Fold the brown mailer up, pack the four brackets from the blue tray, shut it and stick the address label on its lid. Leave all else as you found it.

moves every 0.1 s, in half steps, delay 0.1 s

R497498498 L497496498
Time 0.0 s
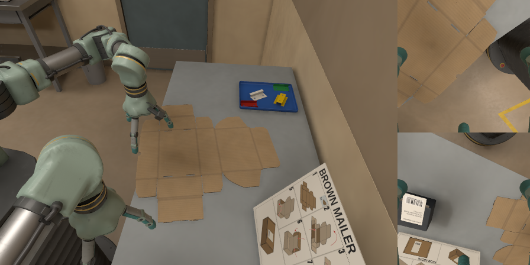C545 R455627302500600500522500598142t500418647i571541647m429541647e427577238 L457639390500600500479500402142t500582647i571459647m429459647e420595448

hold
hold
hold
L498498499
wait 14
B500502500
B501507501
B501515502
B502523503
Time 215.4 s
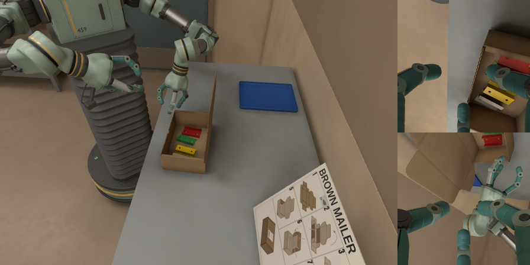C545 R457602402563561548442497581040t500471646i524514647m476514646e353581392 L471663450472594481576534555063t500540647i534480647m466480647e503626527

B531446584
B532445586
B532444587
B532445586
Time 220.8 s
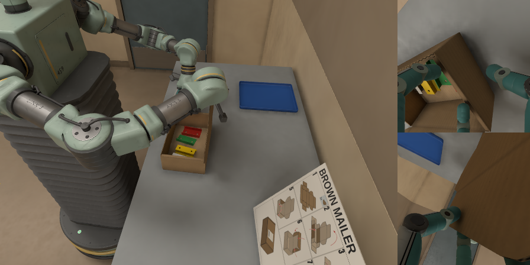C545 R510621419507561579401496512003t500488647i507504648m493504647e446591335 L487674460495593464511536593063t500540647i534480647m466480646e446632535

Rt500518489i477487482m522487483
Rt500528479i466480466m533481467
Rt500531477i465479462m535480463 Li500504500
Ri465479463 Lm496504501
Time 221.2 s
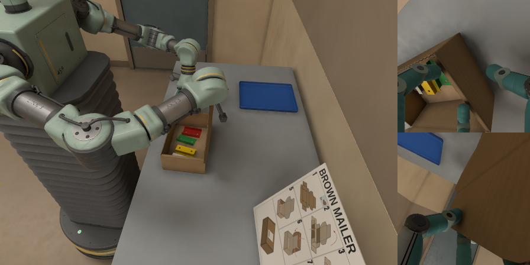C545 R510621419507562579401496512000t500491645i505503646m495503645e447591335 L487674460495593464512536593063t500540647i534480646m466480646e446632535

hold
hold
R488500499497500470500
R477500501492500440500
R467504501490500416500
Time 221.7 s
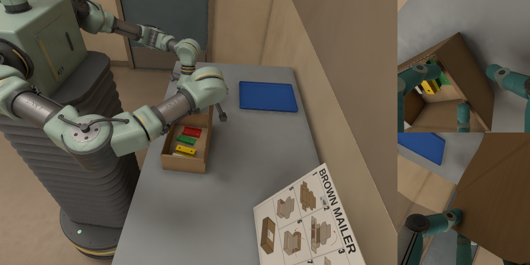C545 R509621419514562577401508512000t500491645i504504646m495503645e444592332 L487674460496593464512536593063t500540647i535480646m466480646e446632535

R462508502489500410500 Lm495503501
R459512502492500417500
R458518504493500428500i466478463 Lm495503501
R460524503495500439500
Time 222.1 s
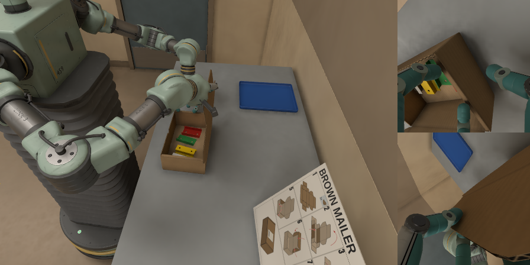C545 R504622420541553574415552510000t500490646i503505645m494502645e436596321 L487674460496593464511536593063t500540647i534480646m466480646e446632535

R463530503494500448500
R468538503494500454500 Li500503501
R473546503495502459500i468478464
R479554502496502462500
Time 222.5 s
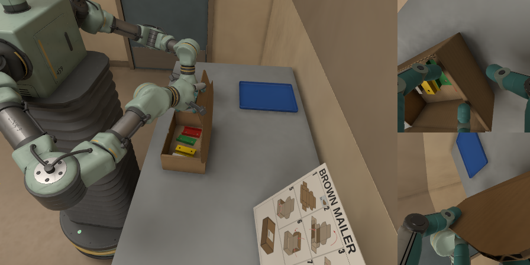C545 R499624420555540573434575508000t500487647i501503645m493500645e430604318 L486674460496593465512536593063t500540647i534480646m465481647e446632535

R484562501496502465500t500533476i469480465
R490566500495502466500
R496562499495502466500t500532477e458600514
R498558499495502469500e456602520 Li501503501
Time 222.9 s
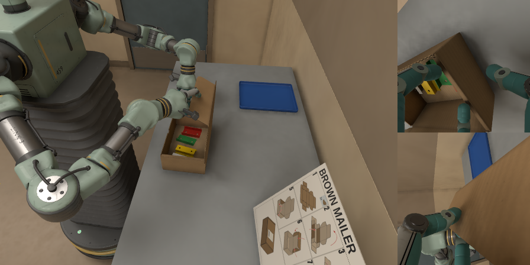C545 R497632421562530573451587506000t500489646i503502645m494502645e424618318 L487674460496593464512536593063t500540647i534480646m466480646e446632535

R502558497495502469500t500531478e452602524
R508556496497502470500e454594528
R512556497497504470500e455586531
R516552495497502470500e458578534 Li501503502
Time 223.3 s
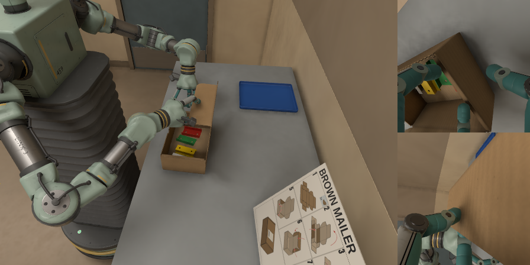C545 R498639421567519572469595504000t500489645i505501645m496504645e417633322 L487674460496593464512536593063t500540647i534480646m466480646e446632535

R516550495497502470500i465482464
R516544495496502475500 Lm495502501
R515538493496502482500m532478465 Li502503501
R511528496497502490500
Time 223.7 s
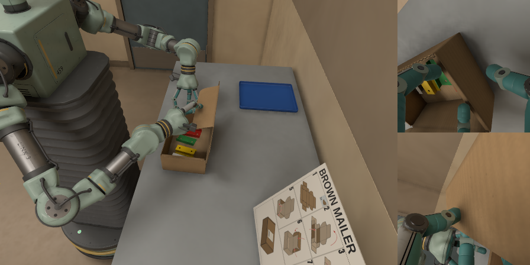C545 R500644420569509571485599503000t500489645i506500646m500507644e412642327 L487674460495593464511536593064t500540647i534480647m465480647e446632535

R504516495498502499500i464483463
R487494498499502514500m528476467e497500498 Lm496502501
R473470500500502530500e499492492
R467448501504500542500e510484490
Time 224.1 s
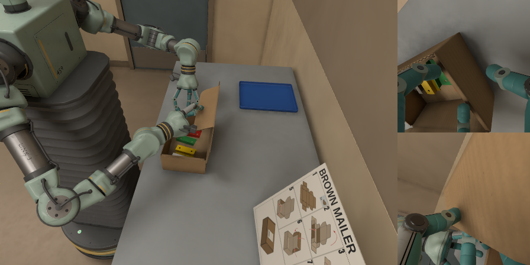C545 R499643421570510571482598503000t500490645i506500646m501508644e411643327 L487674460496593464511536593064t500540647i535480647m466480647e446632535

R468436499503500547500e523472489
R474440498503500540500e528468489
R481452499501500528500 Li502504500
R487470498
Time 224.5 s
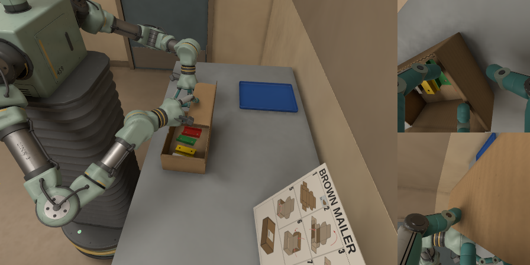C545 R495635421566524571461592505000t500490645i506501646m501508644e415639326 L487674460496593464511536593064t500540647i535480647m466480647e446632535

Rt500530479i464482462 Lm495503501
hold
Ri465482463 Li501504501
hold
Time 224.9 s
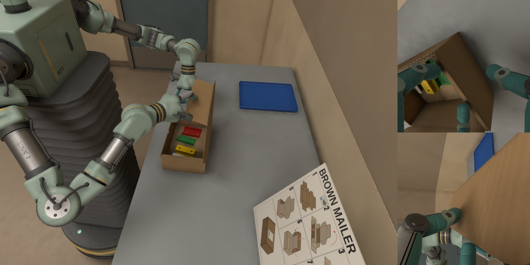C545 R494633421565526572458591506000t500489646i505501646m501508644e416638325 L487674460496593464511536593064t500540647i535480646m466480647e446632535

hold
Rt500516491i479489485m517486486
Rt500501500i499500500m501500500 Li500504501
Rt500499500i501501500m499500500 Lm494503501
Rt500498499i502501499m498500499
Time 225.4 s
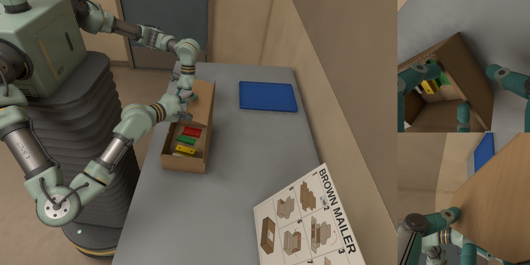C545 R494633421565526571458591505005t500487647i506502647m499511645e415638325 L487674460496593464511536593064t500540647i535480647m466480647e446632535

Rt500498499i503501499m498499499
Rt500494499i509506500m491502500
R500500500t500484499i515510500m484506501
Rt500486500i513510501m483503502
